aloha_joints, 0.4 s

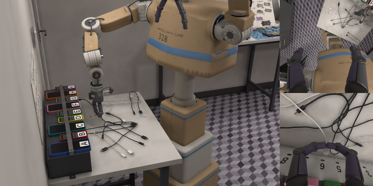R joints 79 23 -111 83 -64 -9 75, 399 -221 51, 3 -1 -100, 25 97 0, 0, tips 0 -8 130, 0 7 130. L joints 170 7 -117 95 -73 77 -100, 255 125 559, 0 0 -100, 0 -100 0, 126, tips 0 75 146, 0 -74 147. Torso joints 618. Base. Camera 1178 978 870, -60 -67 -44, -74 67 -2
[2.959, 0.116, -2.042, 1.653, -1.280, 1.342, -1.752, 1.00, 0.000, 0.075, 0.146, 0.000, -0.074, 0.147, 1.381, 0.395, -1.934, 1.442, -1.109, -0.155, 1.306, 0.00, 0.000, -0.008, 0.130, 0.000, 0.007, 0.130, 0.618, 0.000, 0.000, 0.000]

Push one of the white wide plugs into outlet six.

[2.960, 0.116, -2.041, 1.654, -1.280, 1.343, -1.752, 1.00, 0.000, 0.075, 0.146, 0.000, -0.074, 0.147, 1.323, 0.331, -1.918, 1.200, -1.080, -0.115, 1.350, 0.00, 0.000, -0.006, 0.128, 0.000, 0.002, 0.127, 0.618, 0.000, 0.000, 0.000]
